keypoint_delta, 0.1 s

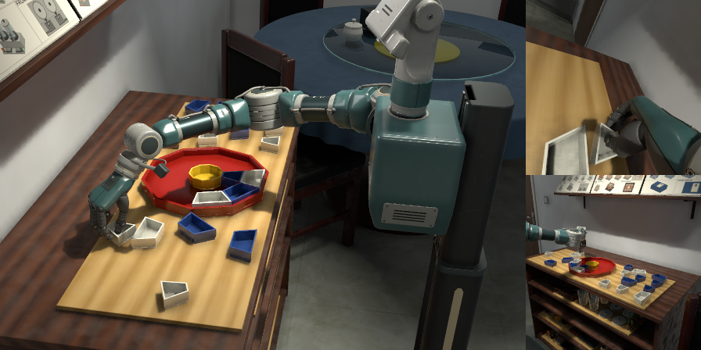R -320 899 1304, 0 100 0, -75 0 -66, 11, tips 15 34 124, 24 60 125, 6 60 125, -10 40 66, -21 39 59. Base. Camera 944, 1 49 87, 100 -3 0

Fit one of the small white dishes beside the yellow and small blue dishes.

R500501500494500496504500505t500503500i500495500m500496500r500500500l501500499 B500500500
